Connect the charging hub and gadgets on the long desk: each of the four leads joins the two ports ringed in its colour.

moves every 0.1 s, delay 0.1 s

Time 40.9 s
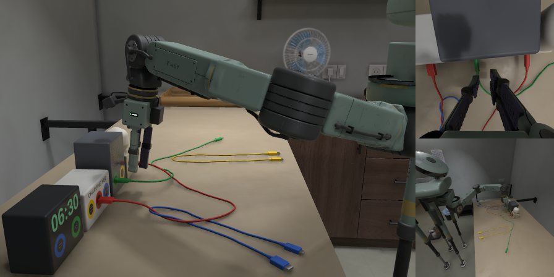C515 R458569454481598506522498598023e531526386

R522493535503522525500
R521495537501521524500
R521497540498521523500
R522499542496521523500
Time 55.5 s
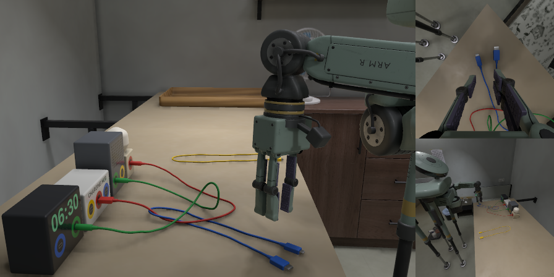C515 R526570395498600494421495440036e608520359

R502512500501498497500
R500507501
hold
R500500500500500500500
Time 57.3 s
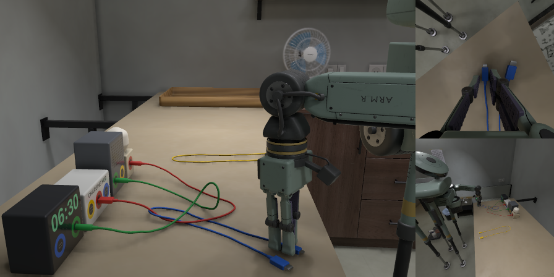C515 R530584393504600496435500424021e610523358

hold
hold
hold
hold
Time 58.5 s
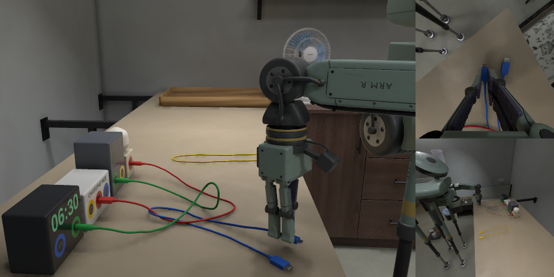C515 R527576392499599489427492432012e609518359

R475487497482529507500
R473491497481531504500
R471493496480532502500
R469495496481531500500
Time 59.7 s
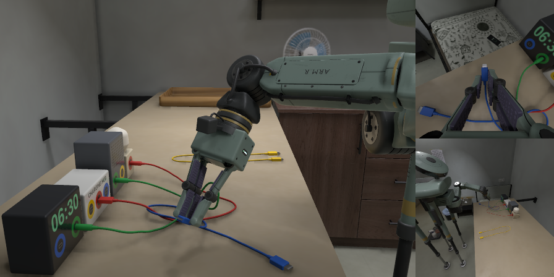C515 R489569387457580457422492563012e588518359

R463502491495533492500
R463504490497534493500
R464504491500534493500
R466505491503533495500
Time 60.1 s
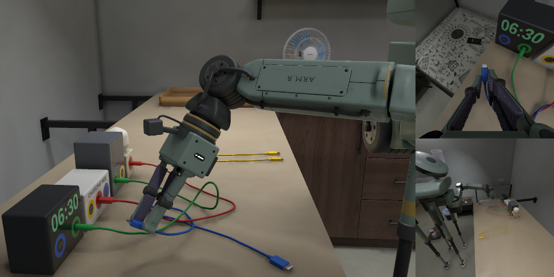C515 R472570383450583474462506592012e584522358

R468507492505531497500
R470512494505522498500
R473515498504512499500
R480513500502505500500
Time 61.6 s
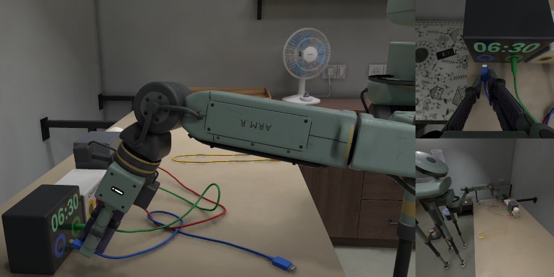C515 R452578380451587504508500600012e570536358

R497501499499500488500
R497500500499501487500
R497499501499500487500
R497498500498500488500
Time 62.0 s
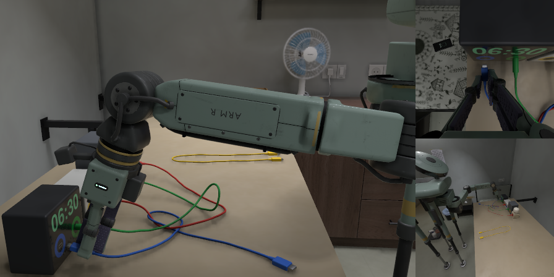C515 R451579380467594503509500600012e561533362

R497497500498500488500
R498497500499500489500
R497497501499500490500
R496498501499500491500
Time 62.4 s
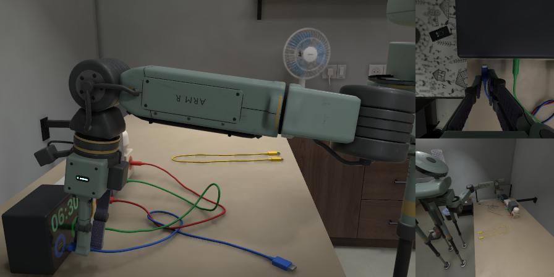C515 R450577380484599502509500600012e550529369

R496498500499500491500
R496498500499500493500
R496499500
R495499500
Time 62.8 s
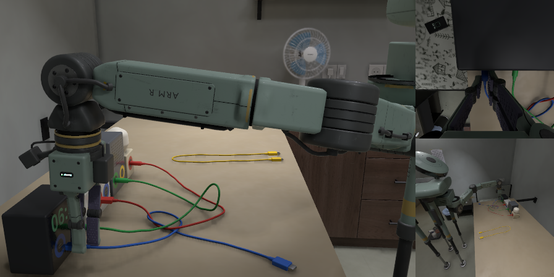C515 R448576380495600500509500600012e541528376

R495500500
R495500501
R493500501
R491500501
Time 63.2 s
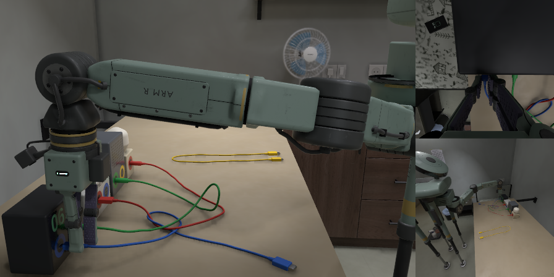C515 R447576380496600500509500600012e539528377

R489501501
R488501501
hold
R499502500500500500500
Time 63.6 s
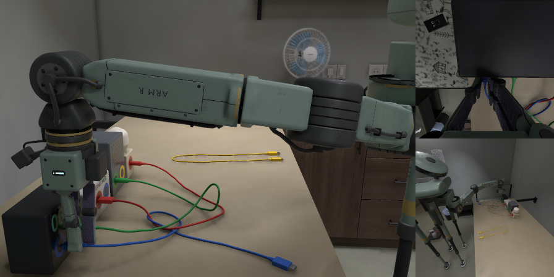C515 R447576380498600500509500600012e537528379

hold
hold
hold
R498501500
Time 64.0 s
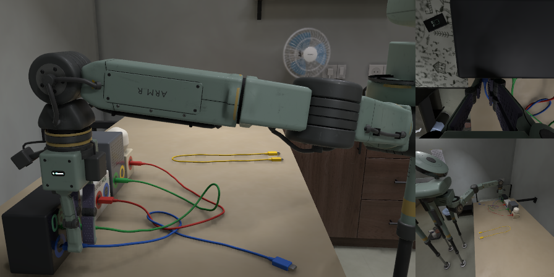C515 R447576380499600500509500600012e537528379

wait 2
R497501500
R495501500
R493501500
R491501500
R489501500
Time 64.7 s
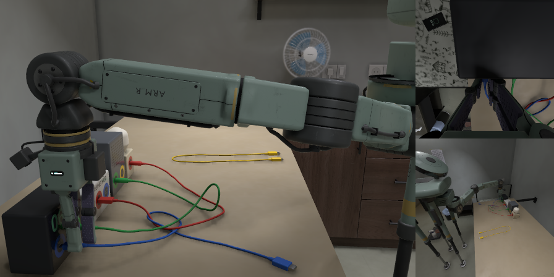C515 R447576380500600501509499600012e536528380

R488502500
R489502500
hold
hold
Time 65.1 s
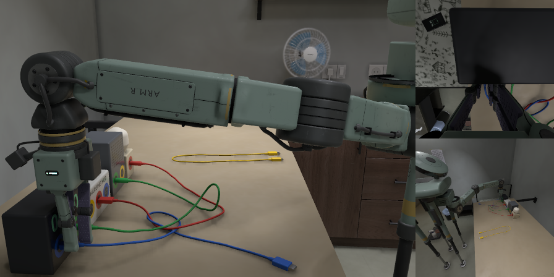C515 R445576381501600501509499600012e534528382

R496501499
R500501499
R501501499
hold
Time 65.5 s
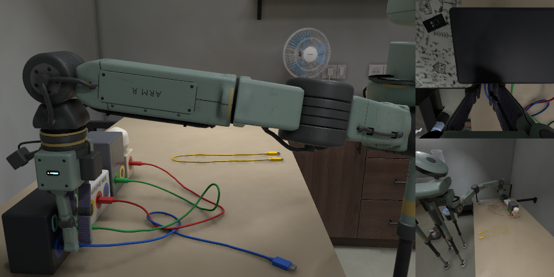C515 R445576381499600500509500600012e535528381

hold
R500501499500500500512
hold
hold
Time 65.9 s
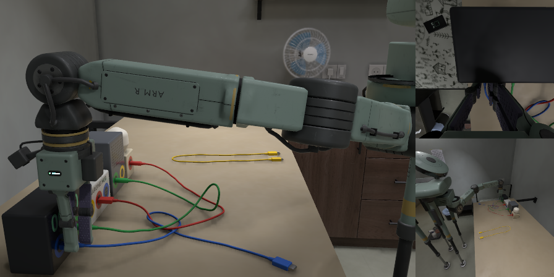C515 R445576381498600500509500600012e536528380

hold
hold
hold
hold
hold
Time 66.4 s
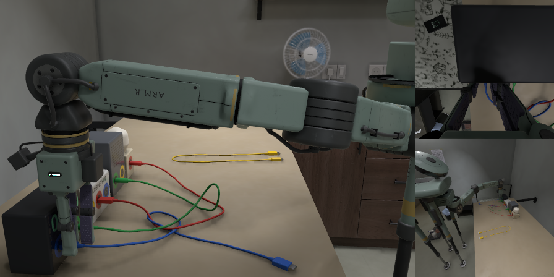C515 R445577380498600500509500600024e536528380

R505492500
R510484500498498501500
R518479500494490506500
R526480502489482512512
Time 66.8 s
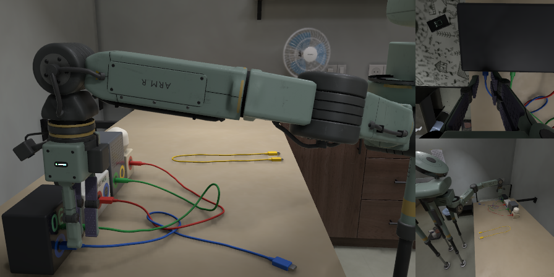C515 R449571380494600496503504600024e542524376

R532484503487476516500
R533489505488473519500e549487477
R533494505491472520500e543504477
R533496504494472521500e537509481
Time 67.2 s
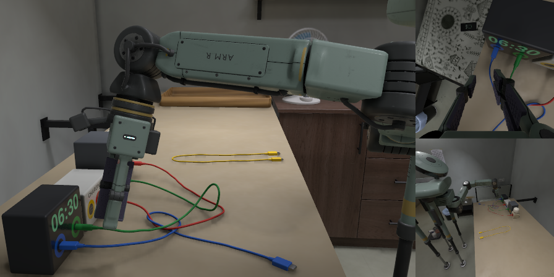C515 R463566382474593473463517591036e563518366

R535497504497471522500e536504486
R537498505499471522500e534501490
R537499504503471520500
R537500504507471520500
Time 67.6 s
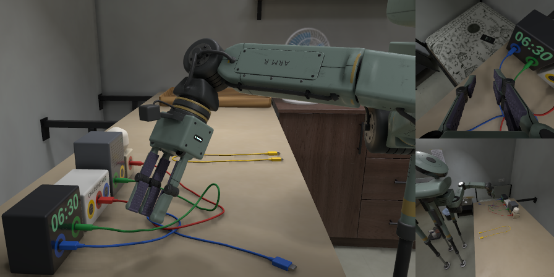C515 R477565383461582458429502570036e575519361

R537501503510471518500
R537502503513471516500
R537503502516470513500e526505496
R536503502519470510500e525503498
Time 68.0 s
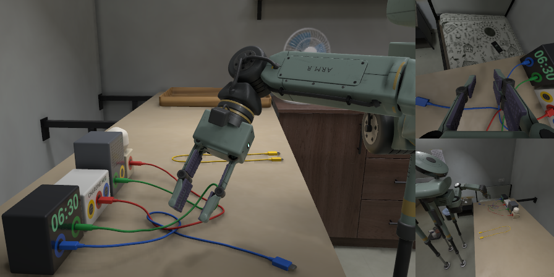C515 R493565385459578453410472533036e588522358

R534503502521470506500
R533503501523469502500
R529504501523470498500
R528505500524469495500e515494502
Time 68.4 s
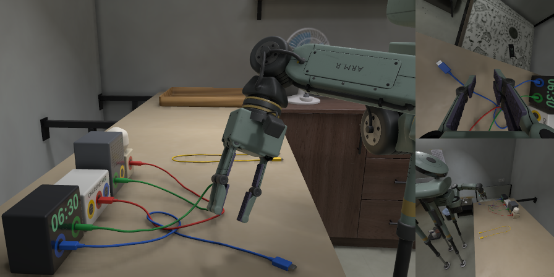C515 R508566385471588463410462481036e598525357

R524506500523471491500e512487504
R521506499522472489500e505492503
R515509499519478488500e500495502
R511512499514485489500
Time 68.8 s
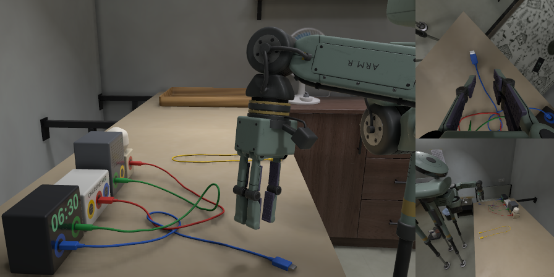C515 R517568385494599486424486436036e603523357

R507513500508491493500
R502512501503497497500
R500508500
hold
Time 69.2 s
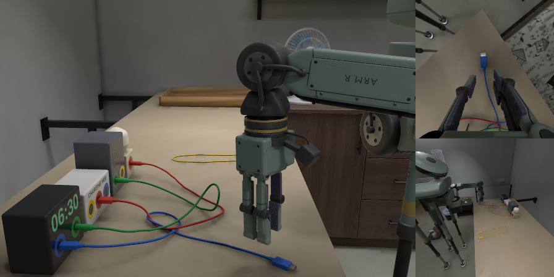C515 R520574385504600496431500428036e602523357

hold
hold
R503503498500498500489
R506508495500496500500
R508513493500495500500
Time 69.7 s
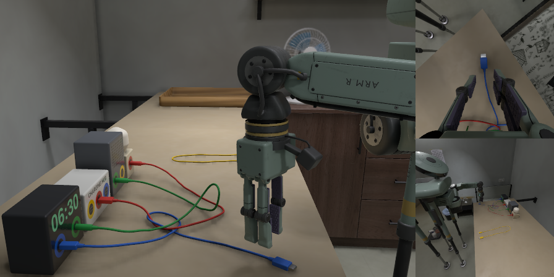C515 R521575384504600496432500427035e603524357

R508515493500494500500
R505516496
R502515498
R501510500
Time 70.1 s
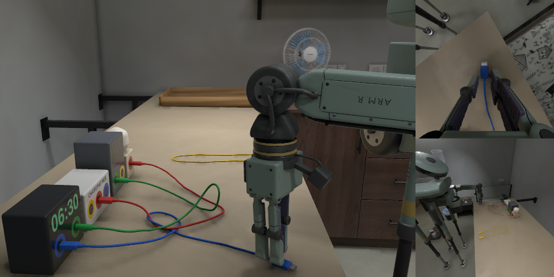C515 R523581382504600497437500422025e607526357

R501507500
hold
hold
R499500500500500500475
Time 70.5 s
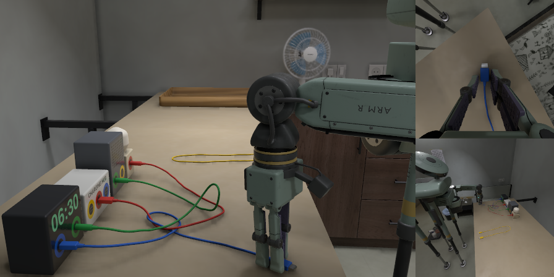C515 R524584382504600497437500422025e607528356

hold
R500500500
hold
hold
hold
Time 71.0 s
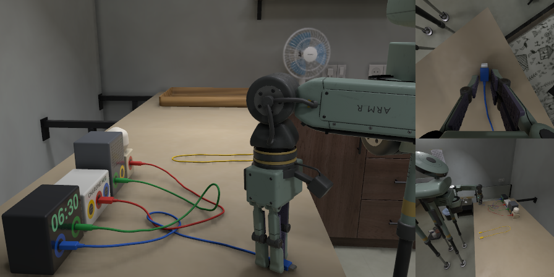C515 R523584382504600497437500422023e607528356

hold
hold
hold
hold
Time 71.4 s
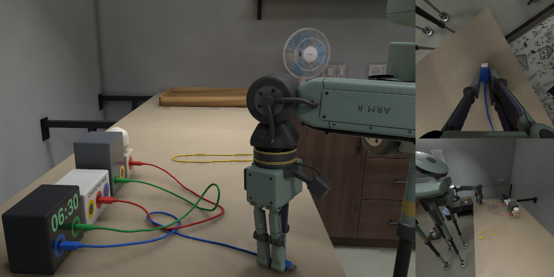C515 R523584382504600497437500422016e607528356

hold
hold
R499491501
R498482502499502502500
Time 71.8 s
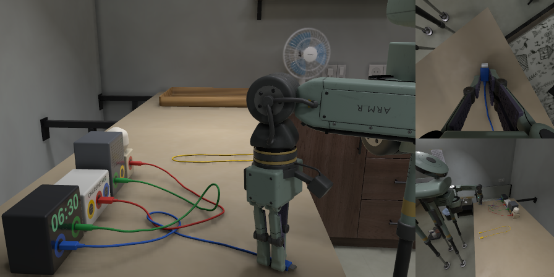C515 R523583382504600497437500422016e607527357

R493477508493511506500
R488478514488520510500
R483482519484527511500
R481487521482530510500e489493501
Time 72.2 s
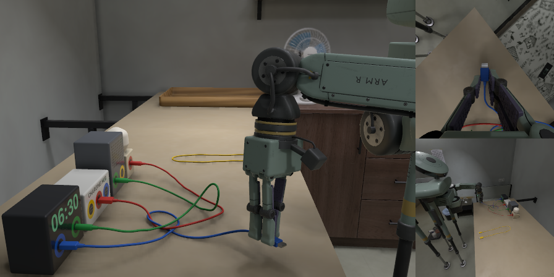C515 R520574386491598485423484438016e607523358

R479492522482530508500
R477494522482530506500
R476495523481530504500
R475496524481529502500
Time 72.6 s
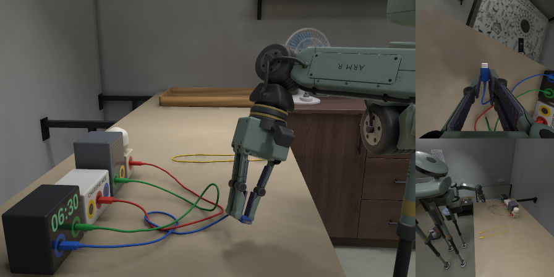C515 R510571396470589467408464485016e600519358

R473498525481529500500e462502501
R471499526482530498500e460506501
R470499526483530496500e462500505
R470499526483530495500e462505505
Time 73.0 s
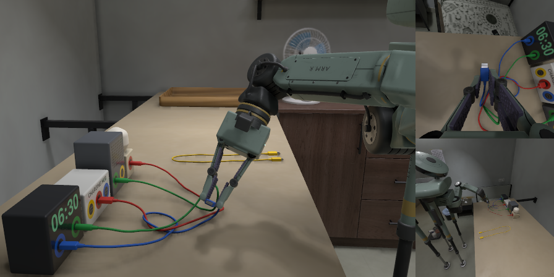C515 R497570408453579460414470541016e581517361

R469500526484531493500e464508506
R468502525486530492500
R468501525489531491500
R469501524491532491500
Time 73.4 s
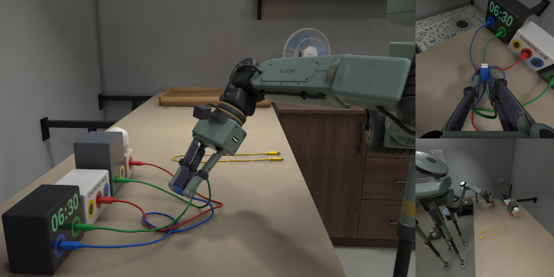C515 R485570418446577465436489576016e569518363

R468502523493533490500
R468504522496533490500
R468505520499534491500
R470506516502532493500
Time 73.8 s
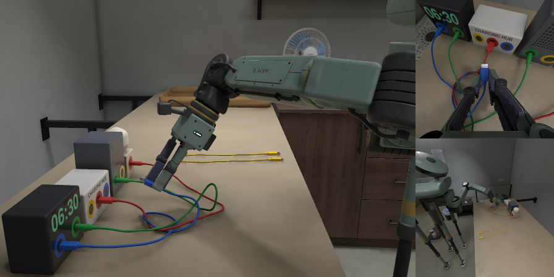C515 R471571428446583485479504598016e561520366

R472510511504523495500
R474515507504513497500
R480515504
R488509502501501500500
